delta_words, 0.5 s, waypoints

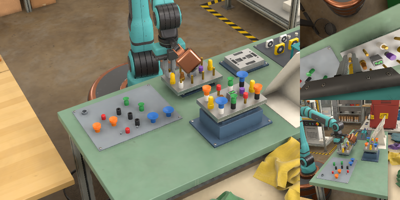R 12 1010 1510, 0 100 0, 95 0 32, 14. Camera 1068, -4 60 80, 100 6 0

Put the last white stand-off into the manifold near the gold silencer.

R down 1 tipaway 0 open 15
